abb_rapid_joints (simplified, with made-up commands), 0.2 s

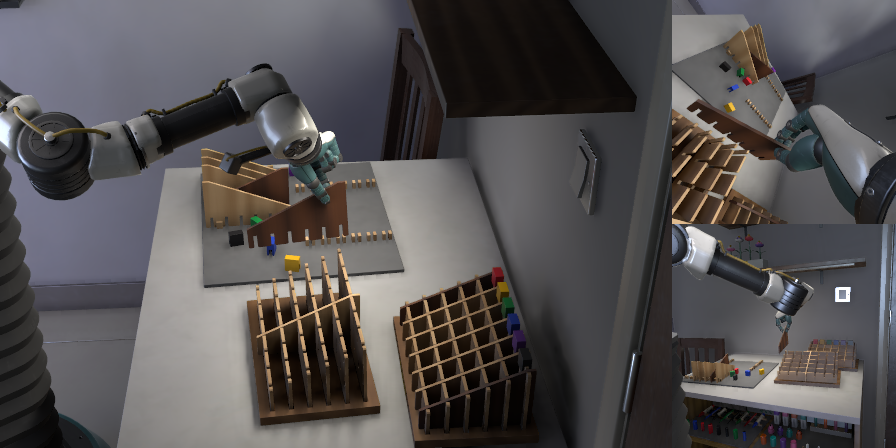R joints 19 63 75 93 -71 -83, 481 -561 232, 37 -15 -92, 50 86 6, 0, tips 16 38 124, 24 53 125, 7 54 125, -10 43 56, -22 41 51. Torso joints 442. Base. Camera -382 -1709 1067, 52 67 -53, 79 -62 -1
MoveAbsJ [19.4,62.7,74.8,92.9,-70.6,-83.5], v10, fine, tool0;
g_MoveTo 0.0;
Set_thumb [15.5,38.3,124.0];
Set_index [23.7,52.7,125.4];
Set_middle [7.2,53.8,124.7];
Set_ring [-10.4,42.8,55.8];
Set_little [-22.0,41.4,51.1];
Set_torso [441.8];
Set_base [0.0,0.0,0.0];

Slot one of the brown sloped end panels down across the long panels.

MoveAbsJ [20.2,61.5,73.8,91.9,-71.5,-83.0], v30, fine, tool0;
Set_thumb [18.0,54.3,117.9];
Set_index [21.2,42.6,121.3];
Set_middle [6.1,46.4,121.0];
Set_ring [-10.7,43.1,55.5];
Set_little [-21.5,41.4,51.1];
Set_base [0.1,0.1,0.0];
